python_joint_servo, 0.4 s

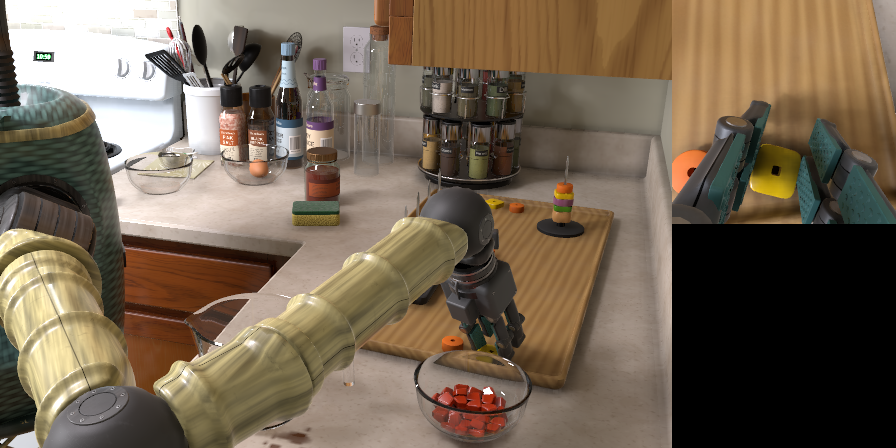R joints 150 89 40 120 93 68 5, 641 -483 951, 45 22 -87, 43 -90 0, 32. Torso joints 521. Base. Camera 76 -1314 1490, 34 87 -36, 93 -37 0
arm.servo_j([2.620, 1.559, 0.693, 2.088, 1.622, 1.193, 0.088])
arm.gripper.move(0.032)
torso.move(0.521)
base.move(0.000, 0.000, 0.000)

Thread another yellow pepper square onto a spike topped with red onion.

arm.servo_j([2.642, 1.536, 0.714, 2.081, 1.652, 1.223, 0.108])
arm.gripper.move(0.030)
